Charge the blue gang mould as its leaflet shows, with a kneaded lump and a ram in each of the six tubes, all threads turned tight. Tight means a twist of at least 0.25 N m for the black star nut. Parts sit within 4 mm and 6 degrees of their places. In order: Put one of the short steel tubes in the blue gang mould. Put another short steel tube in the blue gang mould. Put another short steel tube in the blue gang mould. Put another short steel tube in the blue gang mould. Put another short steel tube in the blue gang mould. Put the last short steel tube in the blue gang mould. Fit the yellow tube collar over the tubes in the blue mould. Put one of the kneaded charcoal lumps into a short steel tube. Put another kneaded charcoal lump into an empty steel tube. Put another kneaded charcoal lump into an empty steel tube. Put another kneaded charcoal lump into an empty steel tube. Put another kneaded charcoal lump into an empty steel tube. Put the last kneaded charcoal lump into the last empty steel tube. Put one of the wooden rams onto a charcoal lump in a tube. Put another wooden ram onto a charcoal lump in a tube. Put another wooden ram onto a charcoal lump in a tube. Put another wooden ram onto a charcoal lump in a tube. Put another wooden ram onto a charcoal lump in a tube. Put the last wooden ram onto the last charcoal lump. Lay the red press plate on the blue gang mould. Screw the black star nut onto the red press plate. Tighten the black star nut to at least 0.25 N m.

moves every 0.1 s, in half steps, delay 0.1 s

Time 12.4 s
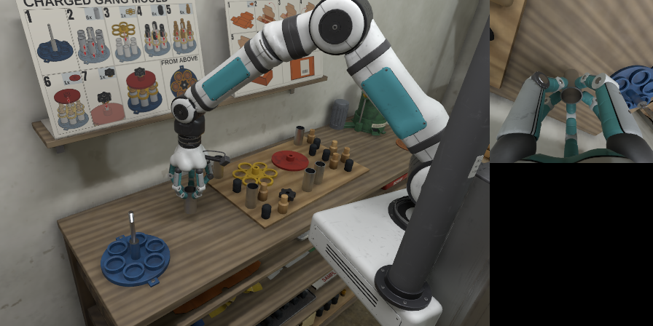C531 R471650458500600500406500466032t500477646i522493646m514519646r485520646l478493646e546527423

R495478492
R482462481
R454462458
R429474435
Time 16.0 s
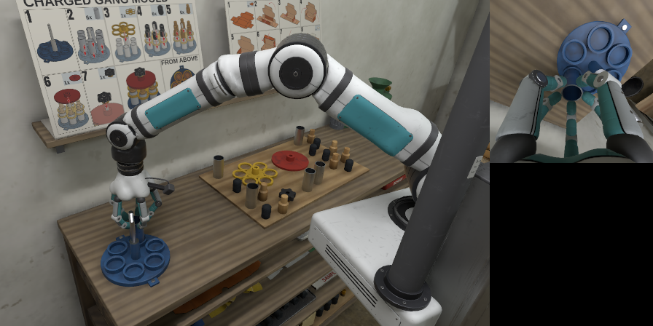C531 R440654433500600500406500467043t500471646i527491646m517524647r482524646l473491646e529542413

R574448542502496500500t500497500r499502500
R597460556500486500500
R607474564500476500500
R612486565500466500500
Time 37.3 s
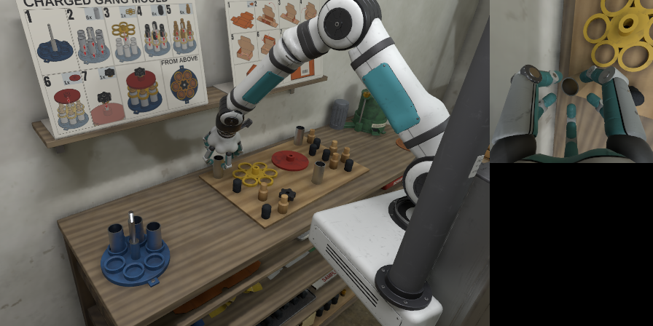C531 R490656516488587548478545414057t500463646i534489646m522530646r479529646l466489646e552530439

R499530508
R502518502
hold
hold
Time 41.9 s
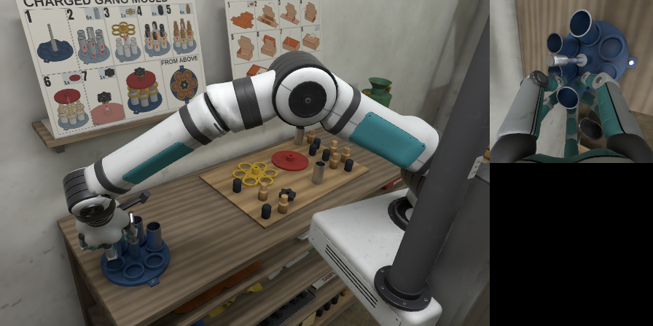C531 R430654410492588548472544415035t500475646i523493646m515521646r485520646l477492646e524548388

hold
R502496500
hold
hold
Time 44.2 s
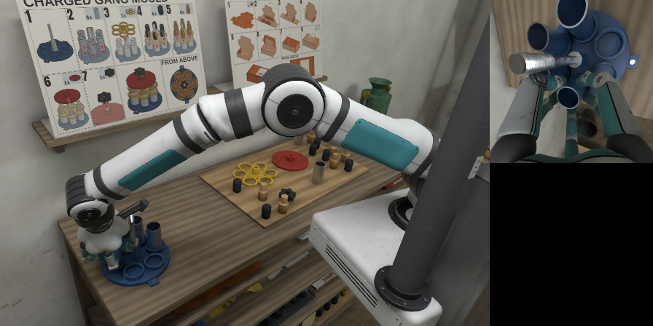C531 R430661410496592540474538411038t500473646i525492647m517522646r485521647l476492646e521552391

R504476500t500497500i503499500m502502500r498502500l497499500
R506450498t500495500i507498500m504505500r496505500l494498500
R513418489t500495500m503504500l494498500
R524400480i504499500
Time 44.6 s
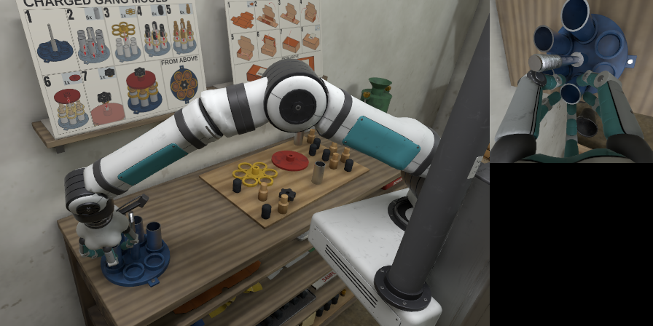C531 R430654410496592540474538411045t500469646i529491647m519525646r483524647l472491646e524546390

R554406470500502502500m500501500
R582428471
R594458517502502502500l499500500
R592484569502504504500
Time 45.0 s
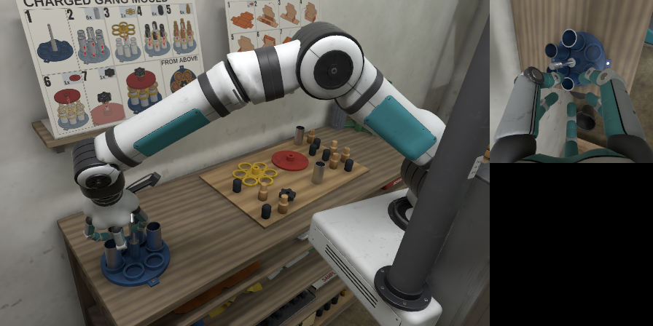C531 R443636404494591540473537411050t500467646i531490647m520527646r481527647l469490646e538528390

R586502601500506504500
R581506610500504502500
R577508610502504502500
R577508608502504504500
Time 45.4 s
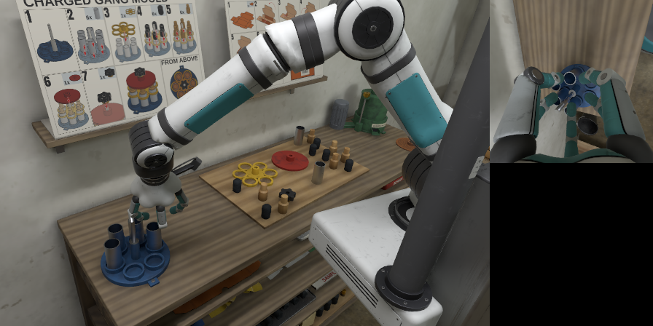C531 R461637426493591541469537413050t500467646i531490647m520527646r481527647l469490646e549518399

R577508608502504504500
R579506608504504504500
R577506608504504504500
R577506606502504504500
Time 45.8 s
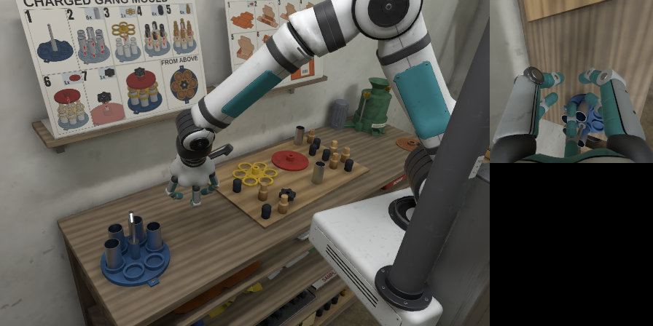C531 R476639446492590543466538414050t500467646i531490647m519527646r481527647l469490646e556514405

R577508608502504502500
R577506608502504502500
R577508608504504504500
R577506606504506504500
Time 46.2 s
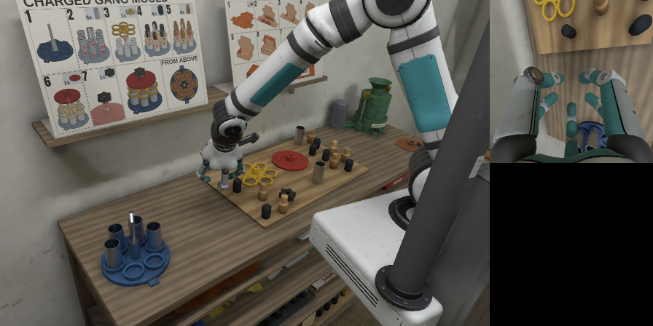C531 R494641472491589544462538415050t500467646i531490647m519527646r481527647l469490646e565511415

R577506606502504504500
R577506608502504504500
R579506608504504504500
R577506608504504504500
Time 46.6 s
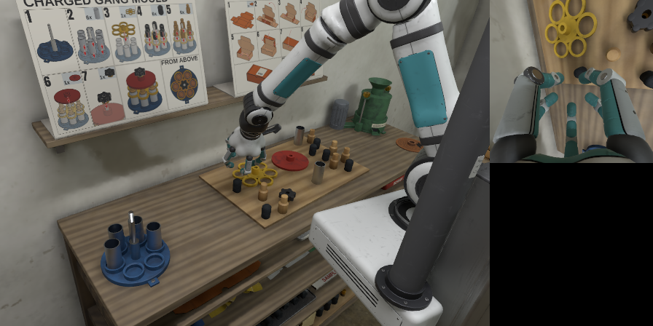C531 R509643493489589545459538417050t500467646i531490647m519527646r481527647l469490646e569511422

R577506606504504504500
R577506608504504504500
R577506608502504504500
R577506608502504502500
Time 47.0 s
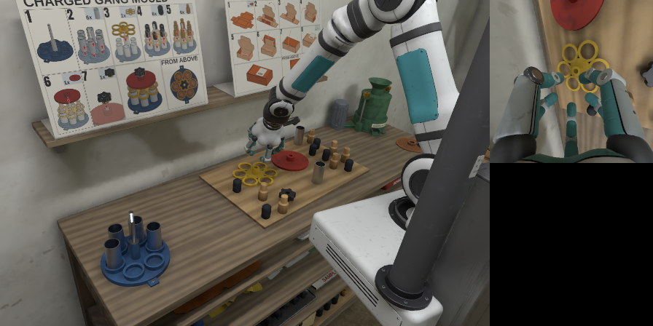C531 R528645519488587548455538419050t500467646i531490647m519527646r481527647l469490646e575515435

R577504608504504502500
R577504608504504504500
R579504608504506504500
R579506608504504504500
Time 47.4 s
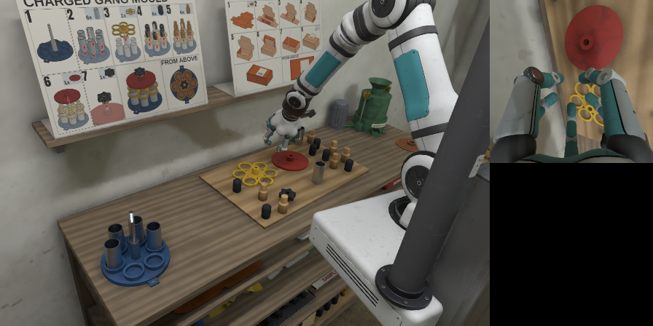C531 R545647542488586550452538421050t500467646i531490647m519527646r481527647l469490646e581521448

R577506608504504504500
R577506608
R572504603502502502500
R564506593502502504500
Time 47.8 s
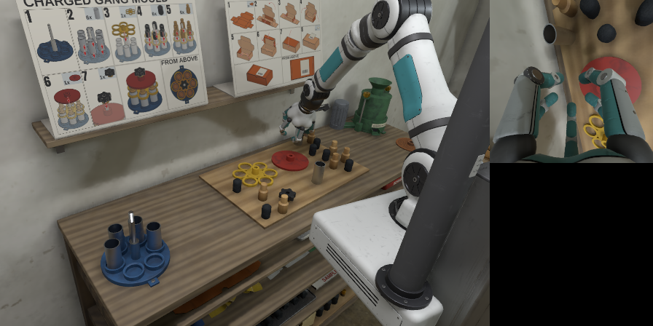C531 R561649566487585551449539423050t500467646i531490647m519527646r481527647l469490646e588530460

R549506580
R535508563502502500500
R521516540
R512522521
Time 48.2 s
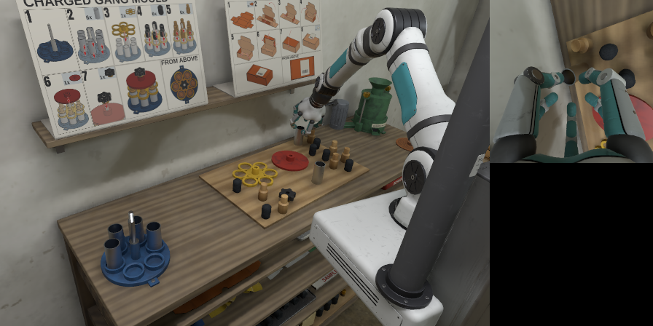C531 R571651582487584552447538424050t500467646i531490647m519527646r481527647l469490646e591539468

R503514508
R500504500
hold
hold
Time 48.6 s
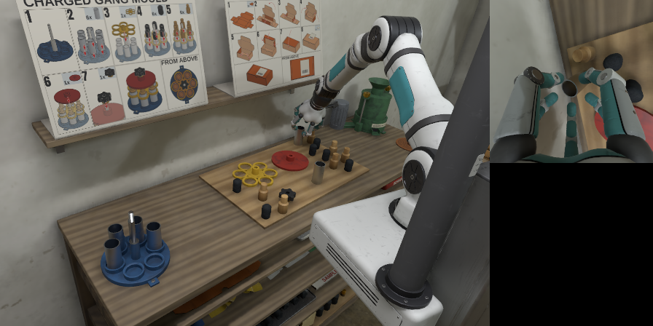C531 R572654584487584552447539424050t500467646i531490647m519527646r481527647l469490646e591541469

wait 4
R500498498
hold
hold
hold
R496514506t500496500i504498500m502503500r497503500l496499500
R493528513t500495500i505498500m503504500r497504500l495498500
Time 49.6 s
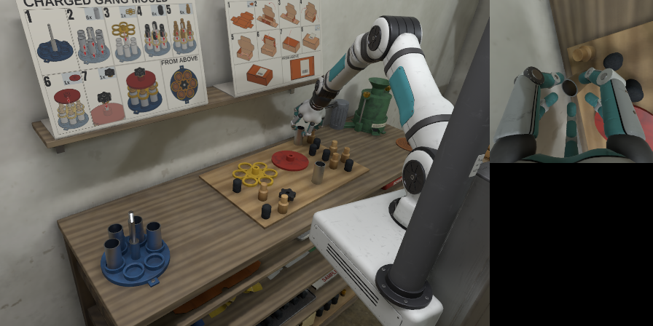C531 R571654584487584553447539425050t500467646i531490647m520527646r481527647l469490646e591542470

R493536513
R497532508
R500518502
R502504498
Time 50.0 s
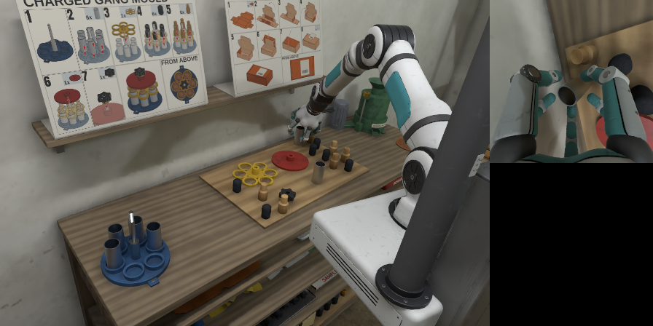C531 R570662587487584552447539424059t500462646i536488647m522531646r478531647l464488646e590548473

hold
hold
Rt500501500i498501500m499499500r501498500l501500500
Rt500505500i495502500m497496500r503495500l505502500
Rt500508500i491503500m495494500r505493500l508503500
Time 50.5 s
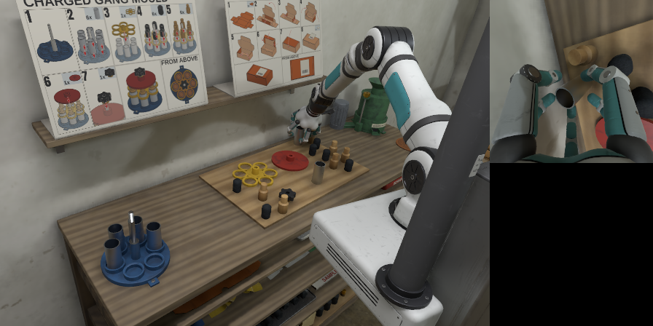C531 R570662587487584552447539424060t500462646i536488647m522531646r478531647l464488646e590548473

Rt500510500i489503500m494492500r506491500l510503500
Rt500511500i488504500m493491500r507490500l511504500
Rt500511500i494502500m493490500r505494500l511503500
Rt500499500i494502500m501500500r504495500l501500500
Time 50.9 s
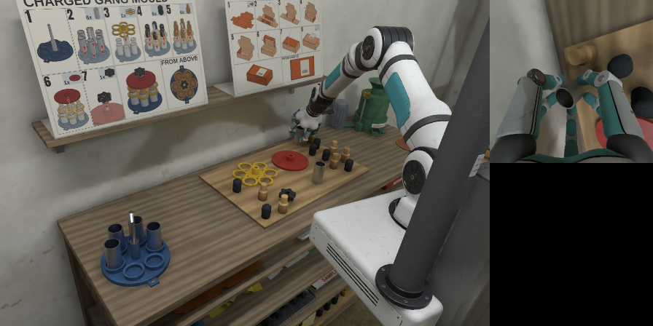C531 R570662587487584552447539424038t500473647i524492647m517524647r485521647l473492647e590548473

Rt500502499i496501498m498496498r502497498l505501498
Rt500506496i491503495m494492495r505493495l510503495
Rt500512495i487505492m491488493r508489493l515505492
Ri486505492m491488493r509489493l516505492
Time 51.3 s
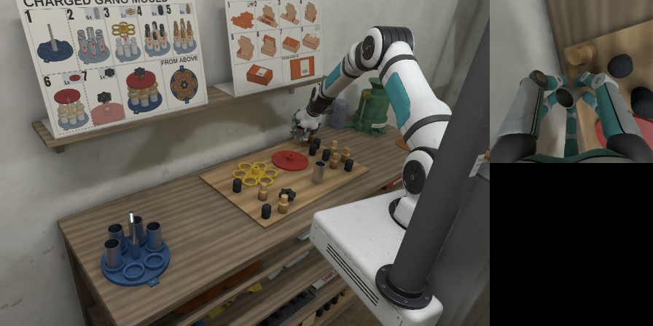C531 R570662587487584552447539424036t500473647i523492647m516523647r486519647l474492647e590548473

Ri486505493l515504493
Rm492488494
hold
Rr508488494l514503494
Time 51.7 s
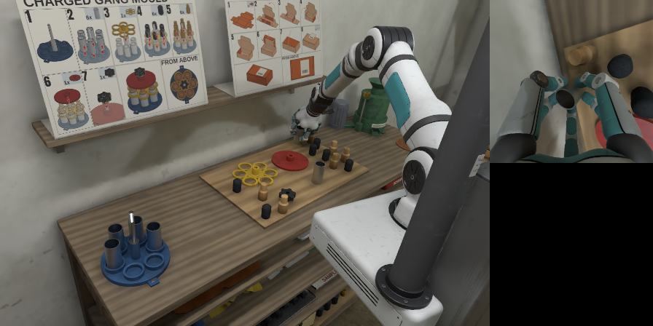C531 R570662587487584552447539424034t500475646i522492646m515522646r486519646l475493646e590548473

R500494498
R500476496
R495452492
R481430469
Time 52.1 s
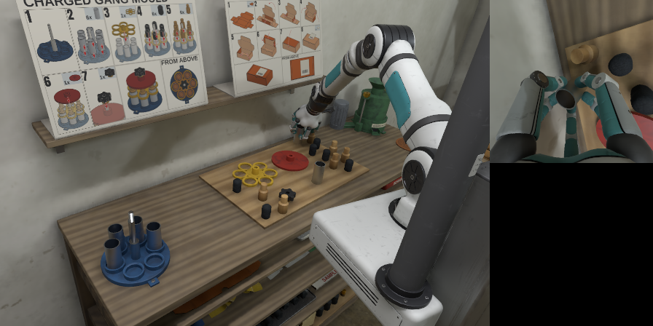C531 R569657586487584552447539424034t500475646i522492646m515521646r486519647l475493646e590545471

R465422445
R449434418
R440458398500502500500r508488493l515502494
R435480389498504500500
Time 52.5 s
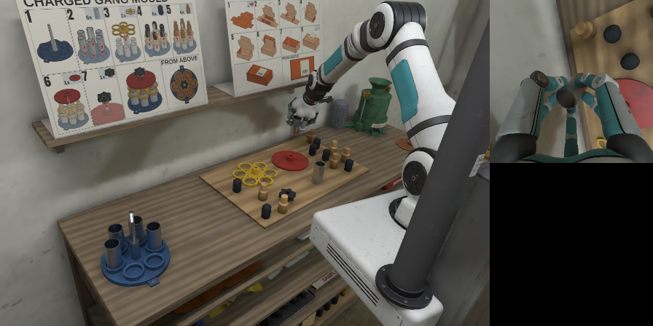C531 R559644570487584553447539425034t500475646i522492646m515521646r486519647l475493646e586529459

R435492387
R439498391498502500500
R444500396498504500500
R446500398498504498500
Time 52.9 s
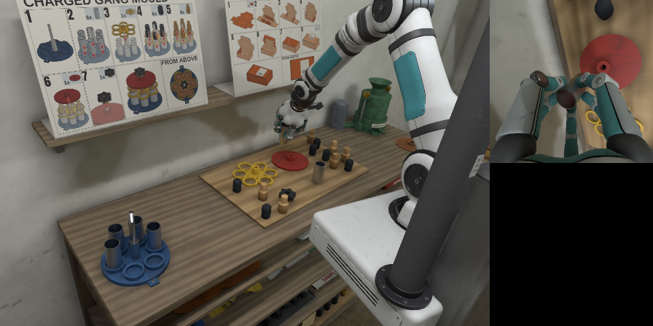C531 R545644547489584552445539426034t500475646i522492646m515521646r486519647l475492647e581520446

R444502396498504498500
R441502392496504500500
R439502389496506500500
R439502385
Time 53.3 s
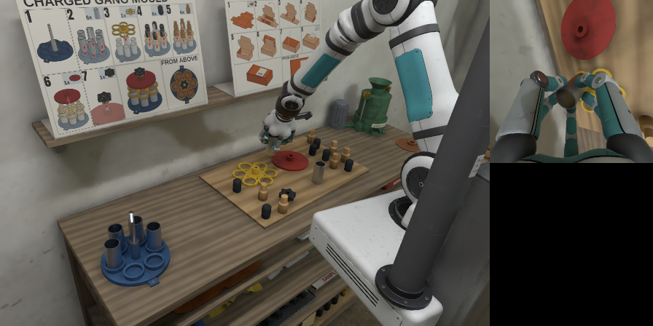C531 R532644524491585551443538427034t500475646i522492646m515521646r486519647l475492647e575515435

R439502385498504500500
R439502385498504500500
R439502385496504500500
R439500385496504500500i487506494m492490495l515501494
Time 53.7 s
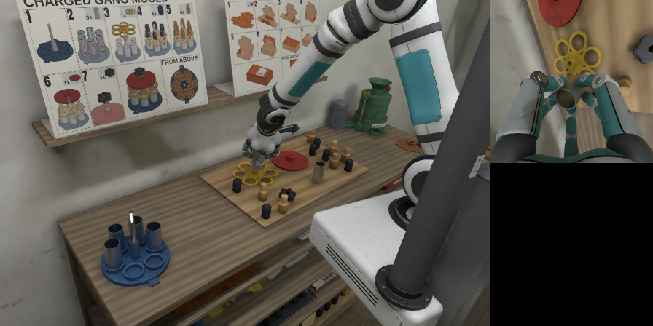C531 R517645500493586551441538428034t500475646i522492646m515521646r486519647l475492647e570512424

R439502385496504500500
R439502387498504500500
R439502387498504500500
R439500385496504500500
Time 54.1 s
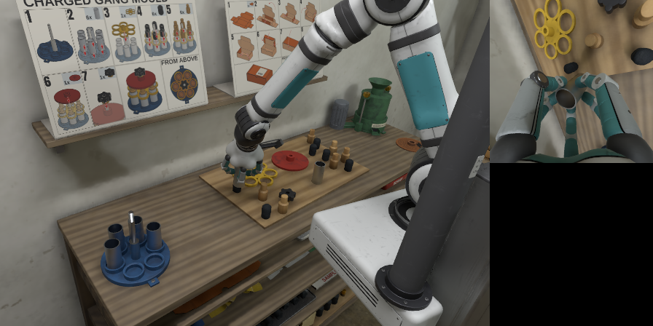C531 R503645475495586550439537430034t500475646i522493647m515522646r486519647l475492647e564512415

R437500385496504500500
R437502387496504500500
R439502387496504500500
R439500385498504500500
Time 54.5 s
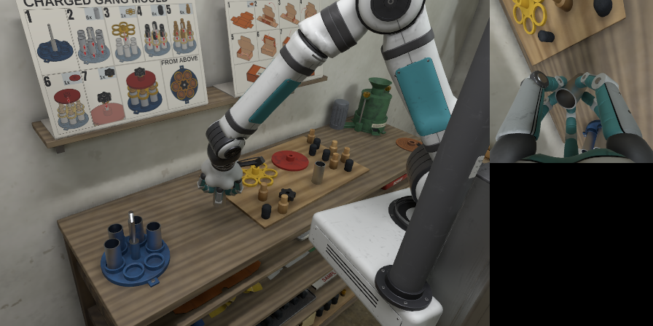C531 R489646450497587548437536431034t500475646i522493647m515522646r486519647l475492647e556514406

R437500385498504500500i486505493
R437500387496504500500
R437500387496504500500
R435500389
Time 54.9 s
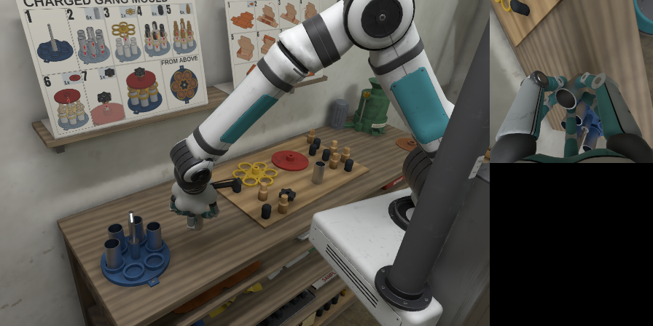C531 R474646426499588547435535433034t500475646i522493647m515522646r486519647l475492647e548519396

R429502393498502500500m494489495l514502494
R419504410498504500500
R407508435
R411514463
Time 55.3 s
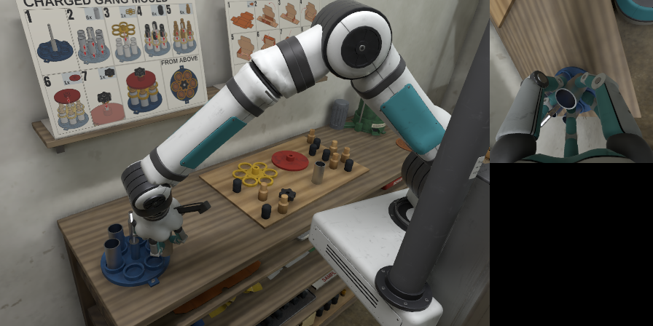C531 R456648406500588547433535434034t500475646i522493647m515521646r486519647l475492647e536530388

R424522484498500502500
R447528494
R474532498
R492524501
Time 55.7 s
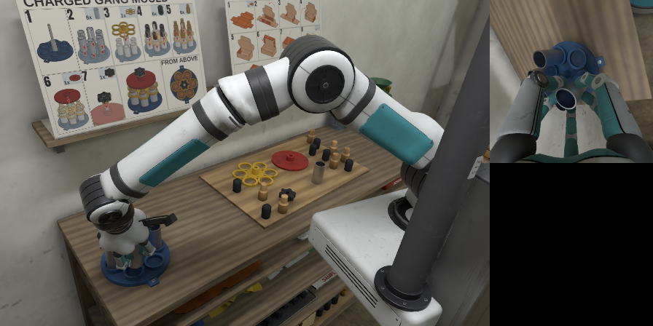C531 R443654404500589546433534434034t500475646i522493647m515521646r486519647l475492647e528541386

hold
R502500500
hold
hold
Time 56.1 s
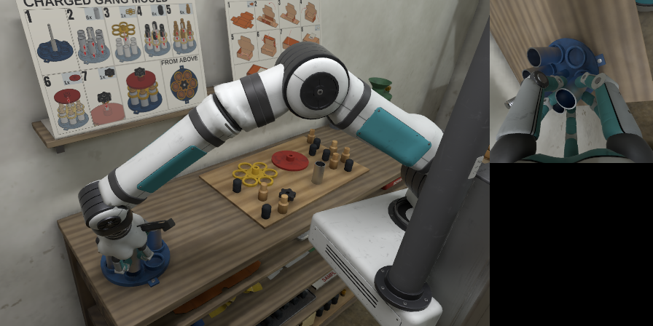C531 R443656404500589546433534434034t500475646i522493647m515521646r486519647l475492647e527542386

hold
Ri486504493r509488493
R504496502
hold
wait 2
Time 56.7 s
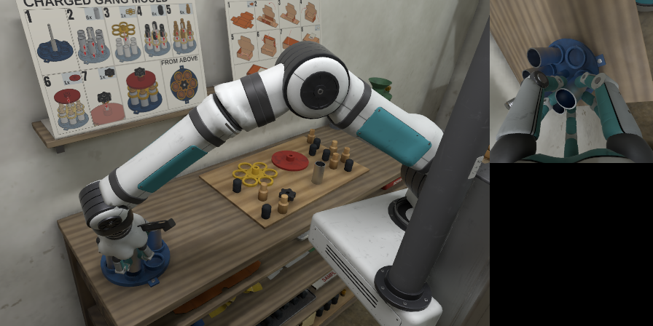C531 R443656404499589546433534434034t500475646i522492647m515521646r486519647l475492647e527542386

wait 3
R500506502498500500500
R496514504496500500500
R496516504496500500500
R500512502
R504512500
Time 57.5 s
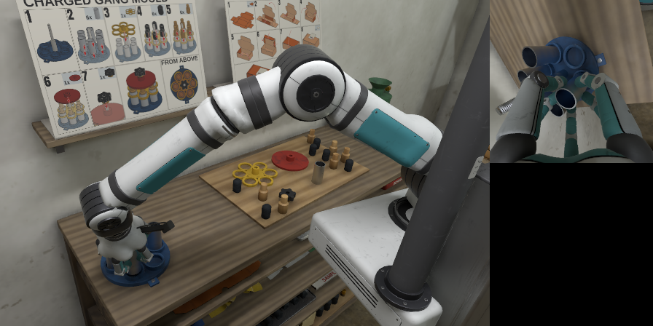C531 R442659405499590544433532433034t500475646i522492647m515521646r486519647l475492647e526544387

R502516502
R500510502
hold
hold
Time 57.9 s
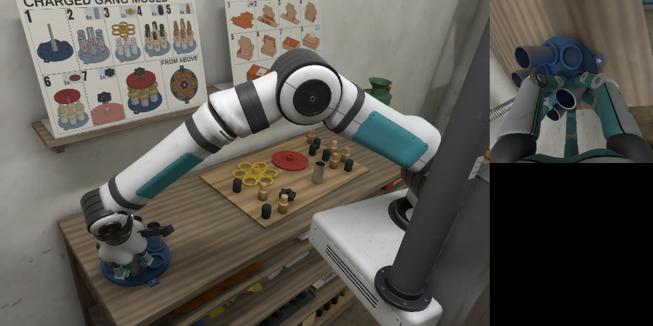C531 R442661405500590544433532433033t500475646i522492647m516521646r486519647l475492647e525545387

hold
R502500502t500505498i493503497m496495498r504494497l507501497
Rt500501500i499500500m500499500r500499500l501500500
Rt500499500i501500500m500501500r500501500l499500500
Rm500501500r500501500
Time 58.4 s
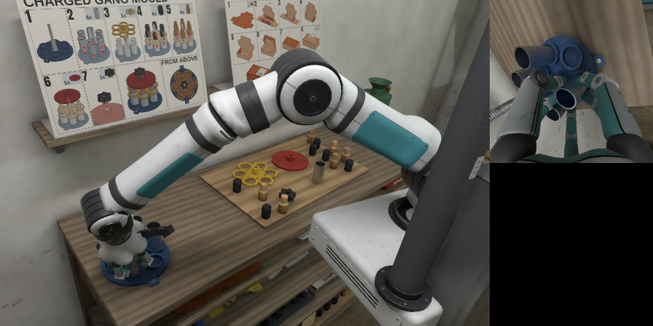C531 R442661405499590544433532433035t500474647i523491647m516521647r486519647l475492647e525545387

Rt500499499i501500499m501501499r499501499l499500499
R504496500m501501500l499499500
R506478498t500495500i505499500m503504500r497504500l495498500
R509454493t500494500i509498500m504506500r495506500l495498500
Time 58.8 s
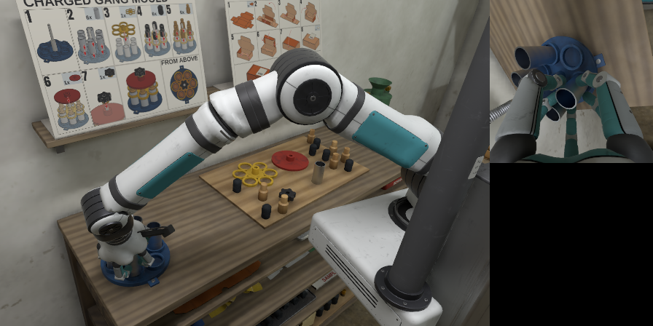C531 R443660405499590544433532433040t500472646i525491647m518524647r485521646l473491647e526544387

R523430486t500495500i507498500m503504500
R541416487498500500500t500498500i504499500m501502500
R568430519494500500500
R589456557490500499500m499499500
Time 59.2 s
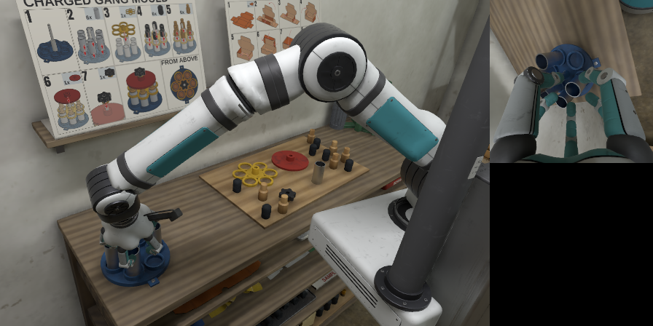C531 R449646403499590543433531432050t500467646i532489647m520527647r481526646l469490647e532535387

R599480580490500499500
R597492587490498499500
R595498589490498499500
R593498589490500499500
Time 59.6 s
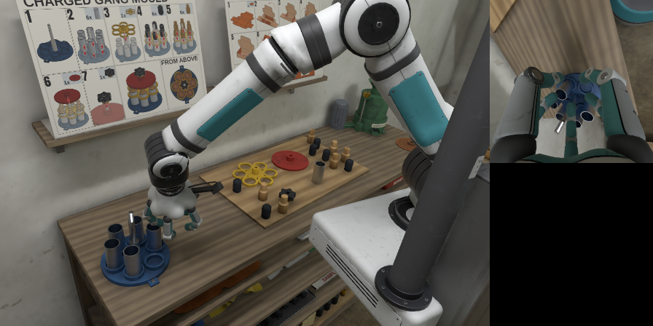C531 R472643422498594535434525429050t500467647i532489647m519526646r480526646l469490647e551517398

R595498587490500499500
R595496587490500499500
R597496588490500499500
R597498588490500499500
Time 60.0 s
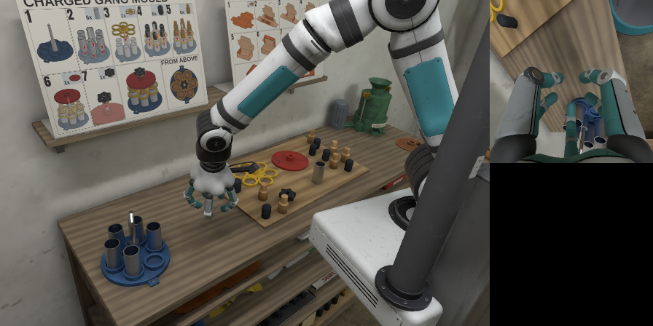C531 R490643438498596528434520427050t500467647i532489647m519526646r480526646l468490647e561511404

R595498587490500499500
R595496587490500497500
R595496589490498497500
R595498589490498499500
